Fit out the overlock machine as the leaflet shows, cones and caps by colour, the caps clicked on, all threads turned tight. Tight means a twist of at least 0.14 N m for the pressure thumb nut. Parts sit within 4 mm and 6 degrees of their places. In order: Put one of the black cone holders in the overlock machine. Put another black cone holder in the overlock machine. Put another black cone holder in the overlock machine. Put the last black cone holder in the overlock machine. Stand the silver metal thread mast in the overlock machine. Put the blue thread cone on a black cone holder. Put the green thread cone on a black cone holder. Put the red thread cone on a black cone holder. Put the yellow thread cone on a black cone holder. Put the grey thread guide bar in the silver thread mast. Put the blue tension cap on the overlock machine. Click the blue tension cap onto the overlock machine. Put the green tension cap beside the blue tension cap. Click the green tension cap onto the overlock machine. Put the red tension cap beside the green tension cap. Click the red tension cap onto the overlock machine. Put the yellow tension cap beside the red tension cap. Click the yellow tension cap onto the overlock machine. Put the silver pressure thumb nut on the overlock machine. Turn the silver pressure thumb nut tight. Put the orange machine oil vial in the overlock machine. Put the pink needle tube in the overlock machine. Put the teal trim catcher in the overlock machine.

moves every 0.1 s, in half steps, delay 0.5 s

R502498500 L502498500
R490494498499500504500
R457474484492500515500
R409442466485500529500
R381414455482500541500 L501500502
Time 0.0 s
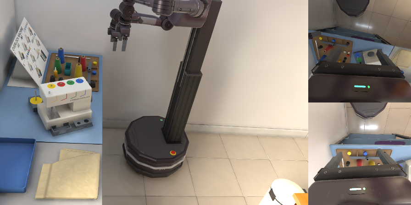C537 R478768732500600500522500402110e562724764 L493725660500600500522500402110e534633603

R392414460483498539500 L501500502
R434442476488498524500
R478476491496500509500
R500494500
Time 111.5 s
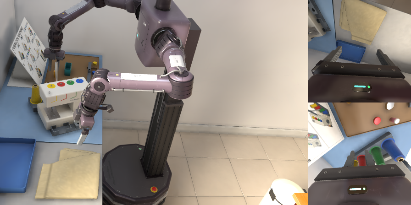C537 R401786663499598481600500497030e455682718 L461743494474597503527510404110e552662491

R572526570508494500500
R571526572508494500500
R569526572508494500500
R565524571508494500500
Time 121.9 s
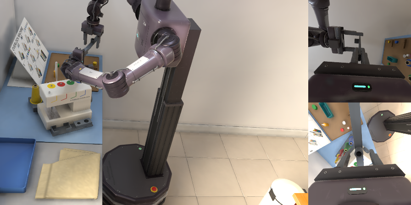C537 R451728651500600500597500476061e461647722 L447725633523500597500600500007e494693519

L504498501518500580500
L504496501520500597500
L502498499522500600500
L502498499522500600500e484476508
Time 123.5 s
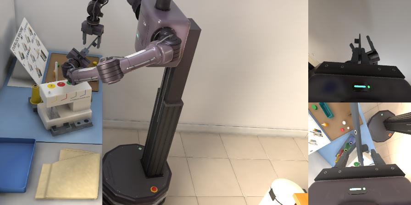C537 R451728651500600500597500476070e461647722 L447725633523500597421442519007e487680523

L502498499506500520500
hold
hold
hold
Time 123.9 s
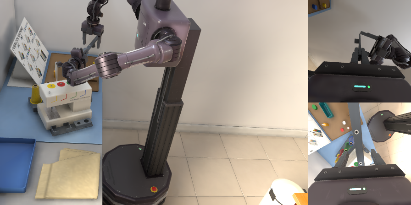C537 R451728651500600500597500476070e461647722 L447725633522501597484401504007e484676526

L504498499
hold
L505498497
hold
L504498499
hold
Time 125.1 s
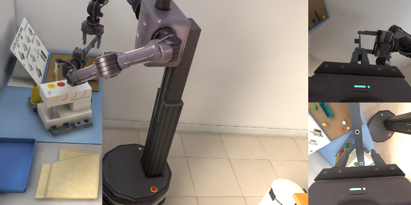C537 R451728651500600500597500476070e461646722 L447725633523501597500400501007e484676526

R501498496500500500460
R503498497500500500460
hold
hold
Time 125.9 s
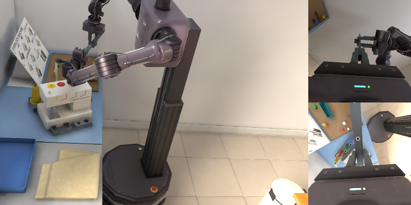C537 R452728654500600498598500479021e465647727 L447725633523501597500400500007e484676526

hold
hold
L503498495
L499498477
L494498455
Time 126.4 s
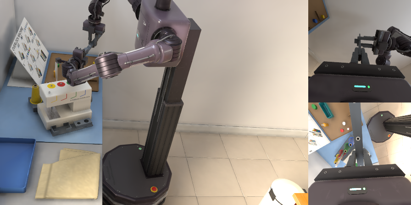C537 R453728655500600498598499479021e465647727 L447725633523501597500400501007e484676526

L489498434
R501500496500502500500 L488498421500498500500
R492502492500506500500e494488490 L494498429500494500500
R480506487500512500500e489478479 L504498441502488500500
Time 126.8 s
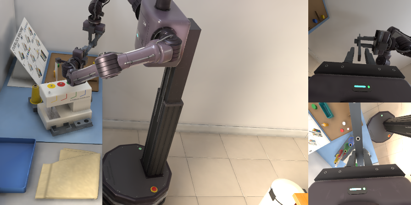C537 R453728655500600498598500479021e465647727 L447725633523501597500400501032e484676525

R465510481502520500500e477482468 L512500431502482500500e554498445
R451516472502526500500e467490457 L515500411500476500500e578494432
R443518464500530502500e464494452 L514498398500474500500e588500432
R439520463500534502500 L514498397500472500500e596502441
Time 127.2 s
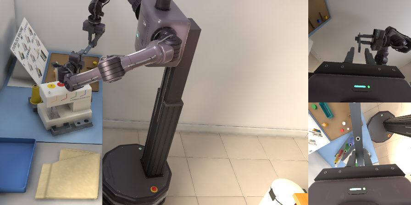C537 R452729654500600498598499478021e465647727 L444725620522501598500400501032e489676519

R437522464500534500500 L516498397500472500500e596500449
R436522466500534500500 L516498399500474500500e591502462
R436520466500534502500 L513498400500474500500
R436520466500534502500 L513500400500472500500
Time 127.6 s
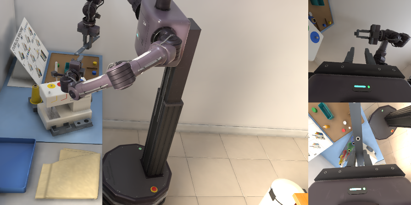C537 R443732649500600499593499462021e459643718 L446725601506500600500400500032e506675504

R436520466500534500500 L513500400500472500500
R440520467500532500500 L514498398500474500500
R449516471500526500500 L514498397500474500500
R460512478500522502500e484508453 L516498399500472500500
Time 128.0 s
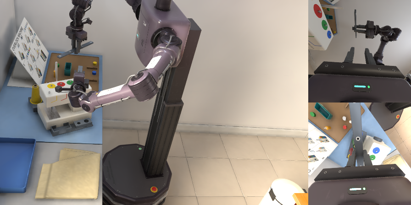C537 R430736642500600499581499442021e453643709 L448725580487500599500400500032e522674495

R472508487500516502500 L516498399500472502500
R483506494500510500500 L516498399500472502500
R492502498 L513498400500472500500
L513496400500472500500
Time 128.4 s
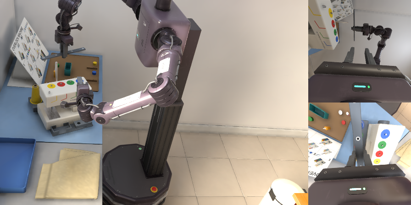C537 R415741635500600500564499423021e447647698 L450725557466500594500400500032e541673492

R501498502500500502500 L514498398500472500500
L515498403500474500500
L512498416500478500500
L509496434500482500500
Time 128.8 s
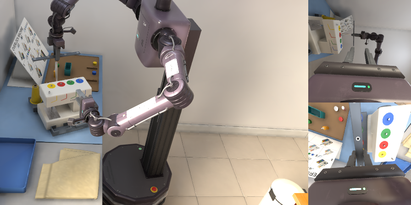C537 R408744631500600500553500415021e444648691 L453726533447500585500400501032e554673492

L506498456500486500500
L505498472500490502500
L505496489
hold
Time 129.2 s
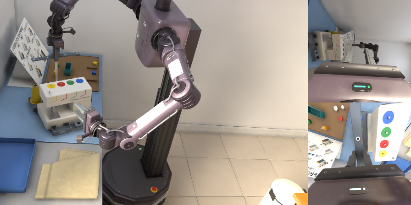C537 R408744630499600500553500415021e444648691 L456726510430501572500400501032e560673492

L501496504500500500500
hold
hold
hold
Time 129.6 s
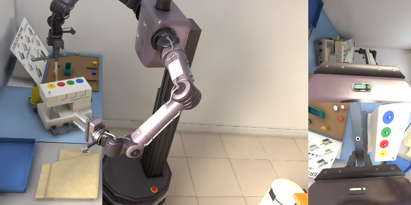C537 R408744630500600500553500415021e444648691 L457726498423500564500400501032e560674493

R501498504 L501498506
R501500506 L498498508
R501500506
hold
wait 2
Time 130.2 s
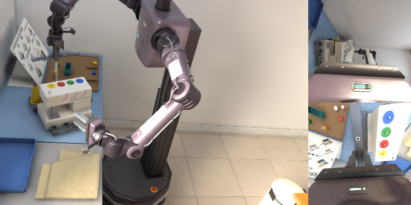C537 R408744630500600500553500415021e444648691 L457725498423500563500400500032e560674493

R501500504
R501506504500500498500
R501508506
R501508504
R501508504
R501508502
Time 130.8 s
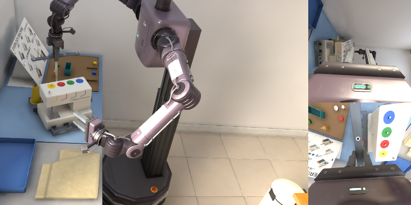C537 R407744631500600500553500415021e444649691 L456726498423500564500400500032e560674492

R503508503
R503508503
R501506502
hold
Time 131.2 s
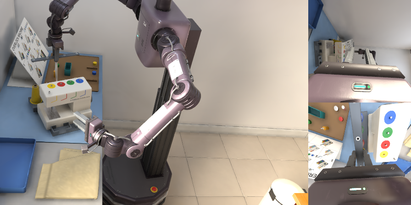C537 R407746631501600500553500415021e444649690 L456726498423500563500400500032e560674492

hold
R501508504500500500509
R503518505
R503518503
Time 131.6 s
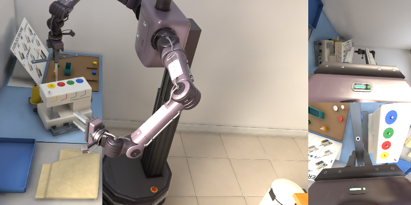C537 R407748631501600500553500415021e444651690 L457726498423500564500400500032e560674493

R501510502
R501504502
R501502502
hold
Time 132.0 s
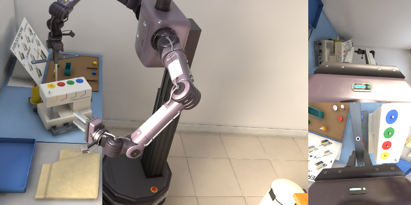C537 R407749631501600500553500415021e443651690 L457726498423500563500400500032e560674493

R501500502500500500510
R501500502500500500503
R503500503498500500497
hold
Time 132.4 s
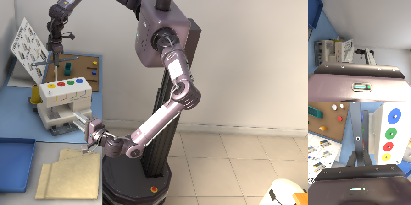C537 R407752631501600500553500415021e443653690 L456726498423500563500400500032e560674493

R501498504
hold
R501498502500502500497
hold
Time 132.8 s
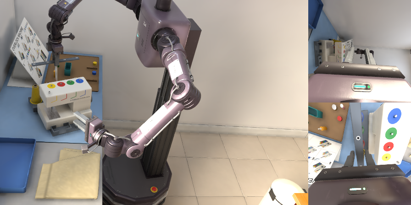C537 R407752631501600500553500415032e443653689 L457726498423500563500400500032e560674493

hold
hold
hold
hold
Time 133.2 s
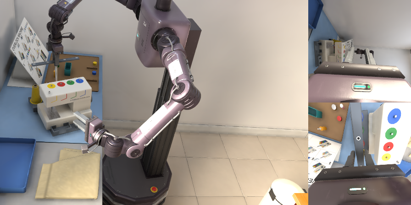C537 R407752631501600500553499415028e443653690 L457726498423500563500400500032e560674493

hold
hold
R501500502500500500515
hold
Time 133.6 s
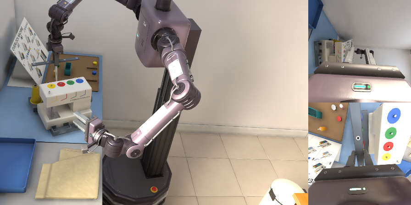C537 R407752631501600500552499415025e443653690 L457726498423500563500400500032e560674492

hold
R503498505
hold
hold
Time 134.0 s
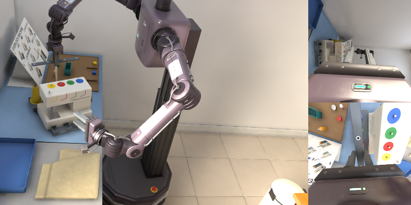C537 R407752631501600500552499415025e443653690 L457726498423500564500400500032e560674492

hold
R501492502
R501482502
R501472502
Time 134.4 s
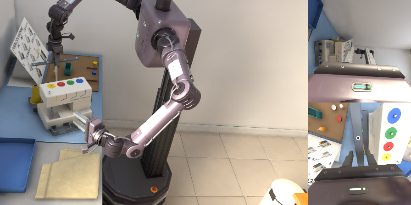C537 R407752631501600500552499415040e443653690 L456726498423500563500400500032e560674492

R501464502
R500468516500498502500e506480508
R495478538e508484518
R495490565500498500500e513492540
R497498592e519498558
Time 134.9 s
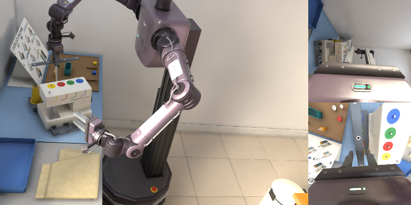C537 R407751631501600500552499415040e443652690 L456726498423500563500400500032e560674493

R503514601500498500500
R512536597500498500503
R524552588500498500500
R532558582500498500500
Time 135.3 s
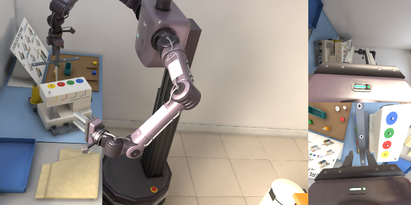C537 R406744636500600500553500415040e446648697 L457726498423500564500400500032e560674492

R537560579500498500500e531540559
R542562576500498500500e535552560
R548562573500498500500e540550557
R553562572500498502500e547546554
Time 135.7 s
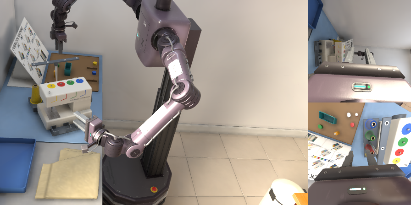C537 R407748655500600500554500416040e451650709 L457725499423500564500400501032e560674492

R556560569500498502500e550540549
R557560565500498500500e550534541
R559560563500498500500
R559560563500498500500
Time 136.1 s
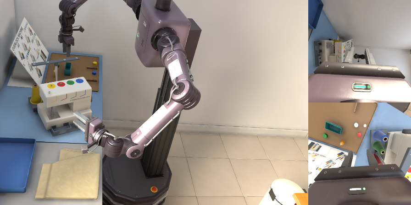C537 R415761672501600500555499417043e458659723 L457726498423500564500400500032e559674492

R559560565500498500500
R556562567500498500500
R554562566500498502500
R552560566500498502500
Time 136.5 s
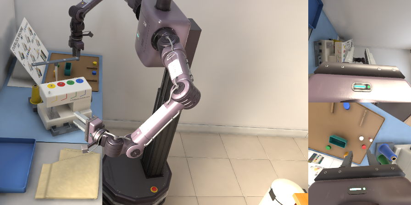C537 R427775687500600500557500418043e470668734 L457725499423500564500400501032e560674492

R545552560500498500500
R535542551500498500500
R524530539
R516520526
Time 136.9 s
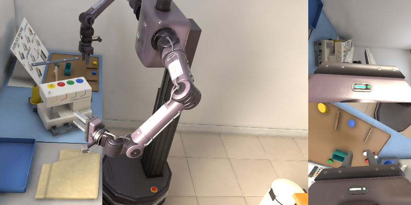C537 R440789701500600500558500419043e481672741 L457725499423500564500400501032e560674493

R509510514
hold
hold
hold
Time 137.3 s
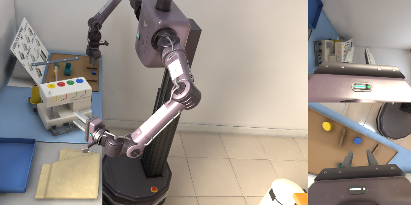C537 R450801714500600500559500420043e487673744 L457725499423500563500400501032e560674493

hold
hold
R500500498
hold
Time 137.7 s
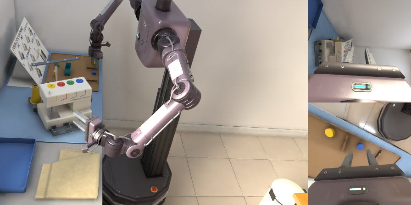C537 R452804718500600500559500420043e487673744 L456725499423500563500400501032e560674492

hold
R504520501
R504544501
R504554501e464526479
R502550500e472532481
R504538501e479526485
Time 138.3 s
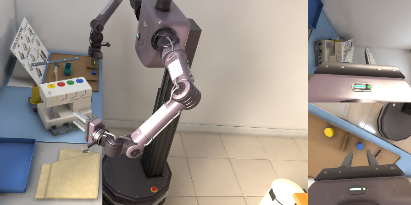C537 R451804718500600500559500420043e487673744 L456725499423500563500400501032e560674493

R500522500e490514491
hold
hold
hold
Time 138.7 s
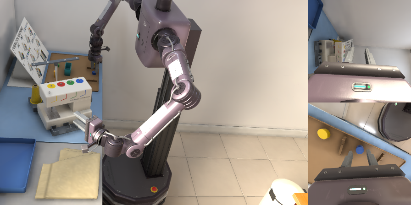C537 R452815717500600500559500420043e480678740 L456726499423501563500400501032e560674493

R500500500502498500460
R502500500500498500460
R502500500500500500460
hold
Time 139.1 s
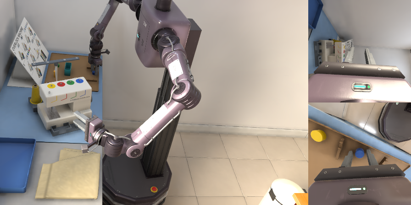C537 R452818717500600500559500420043e478681739 L457725499423500563500400501032e560674493

R502498500500500500470
hold
hold
hold
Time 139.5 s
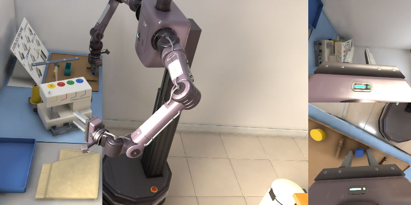C537 R452818717500600500560500420037e478681739 L456725499423500563500400501032e560674492

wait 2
R502484500
R501466496
R501448480500498500500
R500438457500494500500
R503440435500490500500
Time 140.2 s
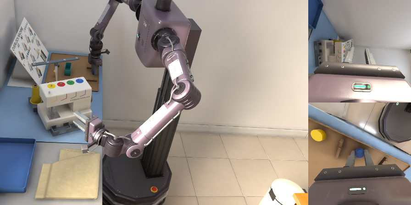C537 R452818717500600500560500420026e478681739 L456725499423500563500400501032e560674492

R507446419500488500500
R508448414500488500500
R512450414500488500500
R514450415500488500500
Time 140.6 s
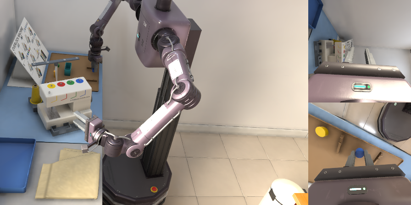C537 R452807712500600500562500421026e484676742 L457725499423500563500400501032e560674492

R516450415500486500500
R516448415500486500500
R516448415500488498500
R516450415500488498500
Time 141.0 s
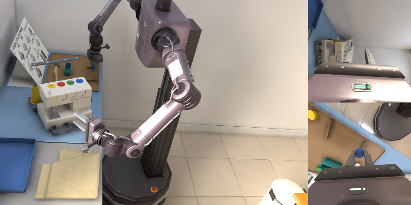C537 R453795694499600500569501427026e482675741 L456726499423500563500400501032e560674492

R512450414498488500500
R510450416498488500500e432494439
R506448415500488500500
R499448416500486500500
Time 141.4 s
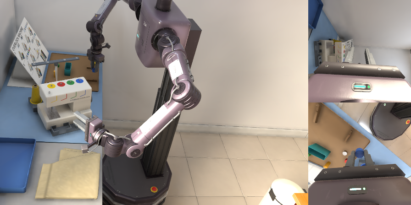C537 R456785677499600500575501434026e477676738 L457725499423500563500400501032e560674492

R494450414500486500500e434474412
R485452414500488500500e437444403 Le498502500
R477454416500488500500e451442404
R468466418500486500500e464452409
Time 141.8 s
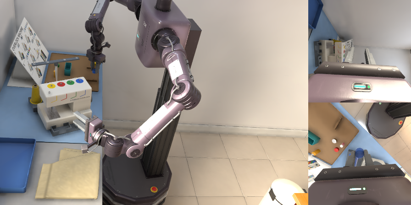C537 R458773655499600500581500442026e459676724 L456725499423500563500400501032e560674493

R459480420498486500500e474458412
R458492435498488500500
R463502450498492500500
R471504466498494500500
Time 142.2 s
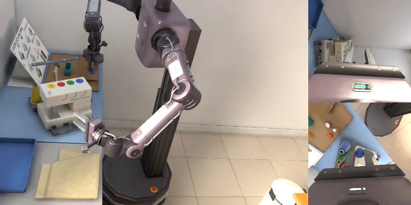C537 R454762636499600500587501450026e446667704 L457726498423500563500400500032e560674493

R480502481500496502500
R491500494500498502500
hold
hold
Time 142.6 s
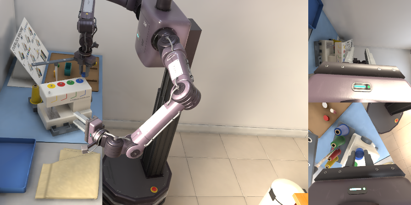C537 R446760622500600500591500458026e442661691 L456726498423500563500400500032e560674492

hold
hold
hold
hold
